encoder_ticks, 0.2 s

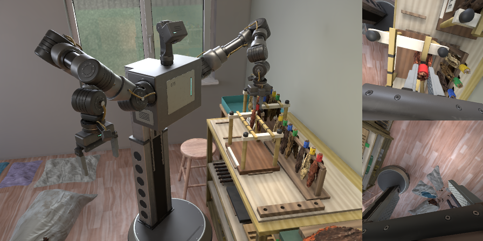R joints 15 136 -22 112 -69 40 104, 270 -599 404, 0 0 -100, 0 -100 0, 110. L joints 135 46 -127 134 -68 20 127, 395 314 281, -1 0 -100, 71 70 -1, 21. Torso joints 766. Camera 940 -1033 931, -55 70 -46, 79 61 -3
2222,3598,1797,3325,1259,2503,3234,110,3579,2572,603,3575,1278,2273,3492,21,766

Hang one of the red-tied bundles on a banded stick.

2223,3598,1795,3325,1258,2502,3233,110,3538,2572,599,3588,1288,2219,3504,19,766
